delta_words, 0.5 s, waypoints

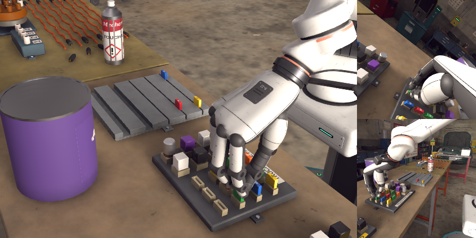R 119 485 587, -6 100 -3, -86 -7 -50, 0, tips 22 57 176, 33 72 177, 8 68 174, -14 58 88, -31 56 80. Base. Camera 532, 1 52 85, 100 -2 0

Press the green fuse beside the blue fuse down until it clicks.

R left 10 up 20 away 30 tipaway 1 tipright 1 open 13t500490500i501512501m501515504r500500503l501499504 B500500500
